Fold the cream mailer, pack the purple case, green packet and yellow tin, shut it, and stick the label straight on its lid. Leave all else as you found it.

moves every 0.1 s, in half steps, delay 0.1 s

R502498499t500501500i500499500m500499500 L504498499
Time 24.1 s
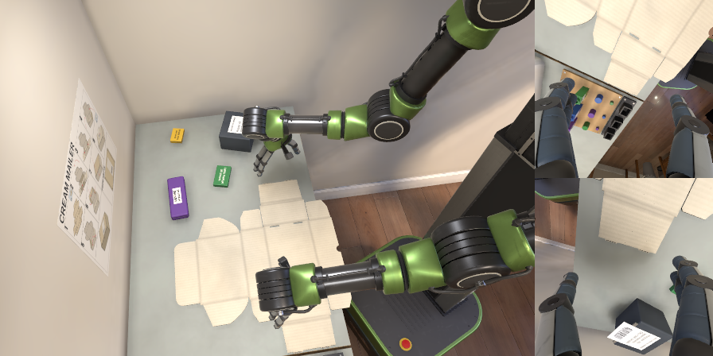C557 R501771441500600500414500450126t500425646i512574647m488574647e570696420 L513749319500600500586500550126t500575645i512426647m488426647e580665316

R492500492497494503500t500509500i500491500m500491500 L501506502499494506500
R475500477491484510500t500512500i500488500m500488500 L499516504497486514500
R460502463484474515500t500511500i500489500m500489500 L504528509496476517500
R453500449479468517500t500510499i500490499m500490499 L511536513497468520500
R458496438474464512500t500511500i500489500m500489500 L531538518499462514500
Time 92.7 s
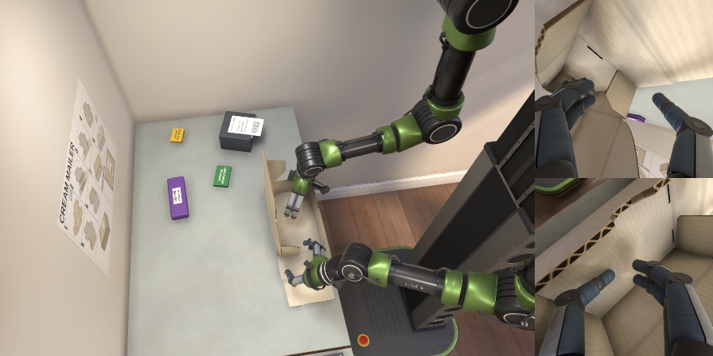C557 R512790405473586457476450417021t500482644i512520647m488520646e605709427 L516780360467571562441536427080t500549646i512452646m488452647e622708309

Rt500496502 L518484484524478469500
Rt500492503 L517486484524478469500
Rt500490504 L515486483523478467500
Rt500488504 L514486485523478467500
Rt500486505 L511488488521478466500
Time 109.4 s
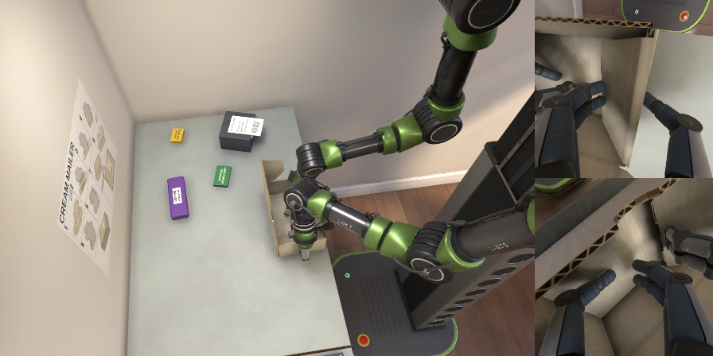C557 R512789405472586457476451416023t500480644i512520647m488520646e605709427 L517787376497598518515519403045t500530645i512468646m488468646e582705333

L500502485i500505499m500505499
L500500484502500499500t500496499
L500498484504500499500i500506499m500506499
L501494486506500500500t500497500
L501494490506500501500t500497500i500506500m500505500
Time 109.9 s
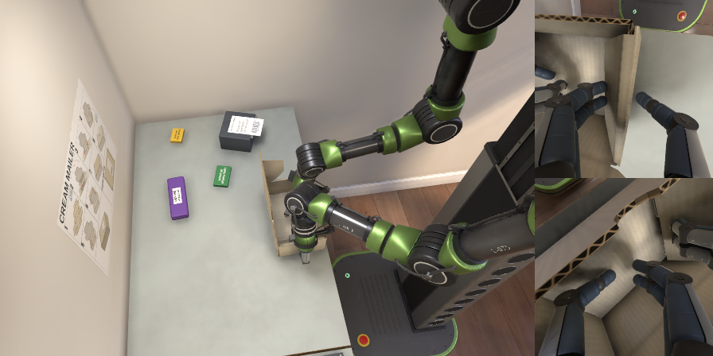C557 R512789405472586457476451416023t500480644i512520647m488520646e605709427 L517787373497598520515520403037t500524644i512471646m488471646e583706331

Lt500496499i500506499m500506499
Lt500496499i500507499m500507499
L500500500t500495499i500508499m500508499
R498500500500500500500 Lt500495499i500508498m500508498
Lt500495499i500509498m500508498
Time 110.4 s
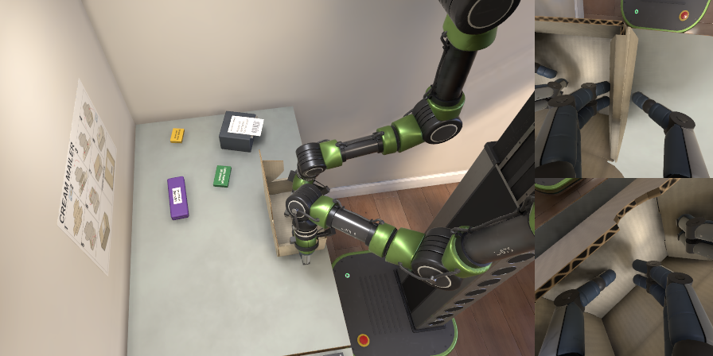C557 R512789404472586457476451416024t500479645i512520647m488520646e605709427 L517786373496598522515522404026t500518643i512475646m488476646e585706330

R500502502 L498500500t500494499i500509498m500509498
Rt500474502 Lt500494498i500509498m500508498
Rt500477502 Lt500494498i500509498m500509498
Rt500478502 Lt500494498i500510498m500510498
R507524506t500480502 L500496498502500500500t500493498m500510498
R513542507499498498500t500481502 L501494496504498501500t500492497i500511497m500511497
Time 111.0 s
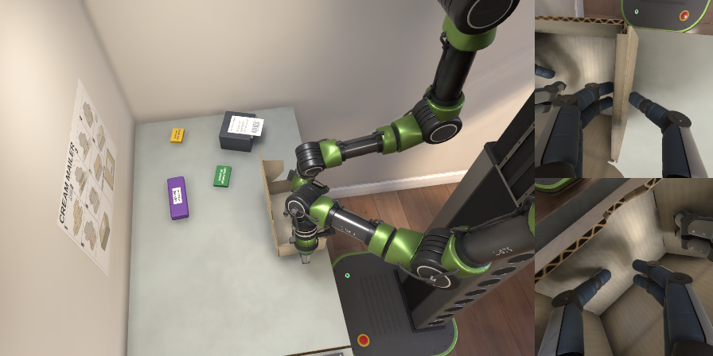C557 R511788404472586457476451416030t500473647i512520647m488520646e605709428 L517786373497598522515522404018t500514643i512479646m488479646e585706330

R515546508t500481502 L501490494508498502500t500490496i500512496m500512496
R514542503t500479503 L501486494512498503500t500489496i500513496m500513496
L501484496512500501500t500488496i500513496
Lt500487495i500514496m500514496
R510530492t500470506 Lt500485494i500514495m500514495
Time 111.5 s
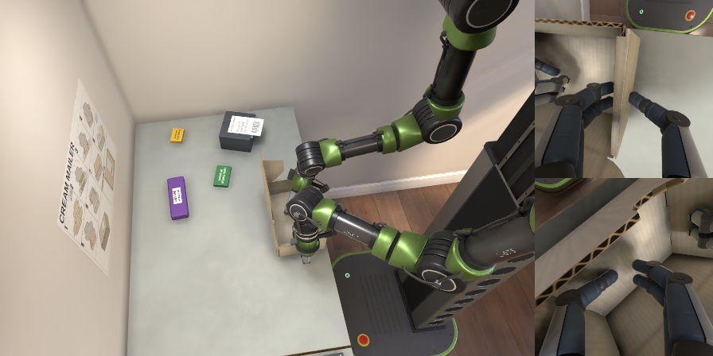C557 R512790406472586457476451416019t500484643i512520647m488520646e605709427 L517785373495596528516528405016t500514643i512481646m488481646e587707327

L499492498502500500500t500484493i500515495m500515495
Rt500469506 Lt500483492i500516494m500516494
Lt500482492i500517494
Lt500481491i500517493m500517493
hold
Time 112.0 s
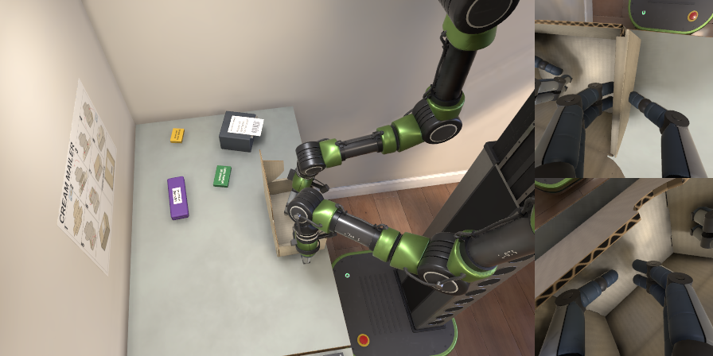C557 R512790406472586458476451416019t500483643i512520647m488520646e605709427 L517785373495596528516529406015t500514643i512482647m488482646e587707327

Rt500468506 L499496498500500500500t500480490i500519493m500519493
L499504498494500499500
L498512500490500499500t500479489i500520492m500520492
L498520500486500499500
L498526500484500498500t500478488i500521491m500521491
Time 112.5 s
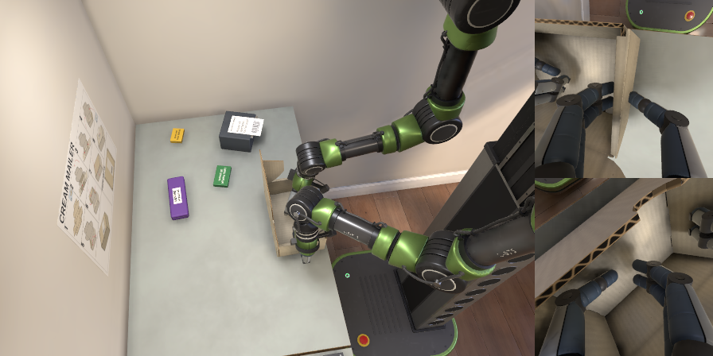C557 R512790406472586458477451416020t500483643i512520647m488520646e605709427 L517785373495597524516525404014t500513643i512482646m488482646e586706329

Rt500468505 L498534500483500496500
Rt500468505 L498538500484500496500t500477488i500523491m500522491
Rt500468505
Rt500468505 Lt500475487i500523492m500523492
L499536496
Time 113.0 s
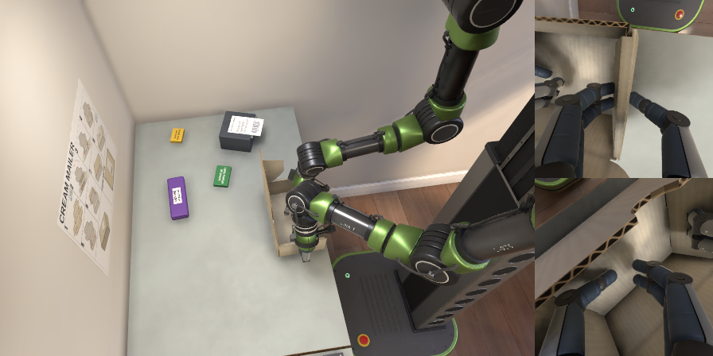C557 R512790406471586458477451416021t500482643i512520647m488520646e604709427 L517786373496598517516517403014t500513642i512482644m488482644e583705332

Lt500474486i500524491m500524491
hold
Lt500477488i500522493m500522493
R508530494t500467505 Lt500489496i500510498m500510498
R507528496 Lt500501500i500500501m500500501
R505526497 L501520494t500502500i500499500m500499500
L501492494t500503501i500499500m500499500
L502450492504500499500t500504500i500500499m500500499
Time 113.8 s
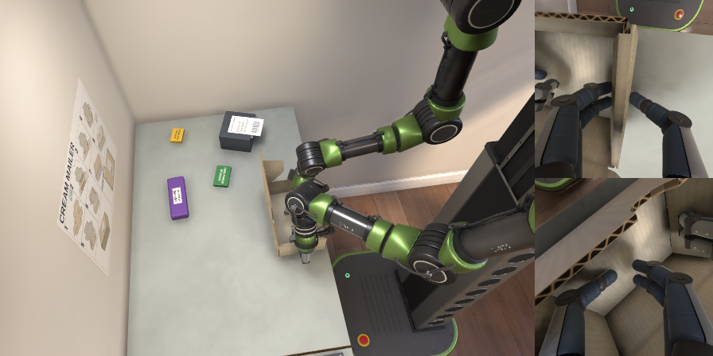C557 R512790406472586457476451416020t500482643i512520647m488520646e605709427 L517787373497599516516517403022t500516642i512477646m488477646e583706332

L501420490512500501500t500510502i500495500m500495500
L502418484524498504500t500511502i500493501m500493501
L504438474533496506500t500510502i500493501m500493501
Rt500467505 L504466466542496506500i500495501m500495501
L505488464544496507500t500503501i500496501m500500501
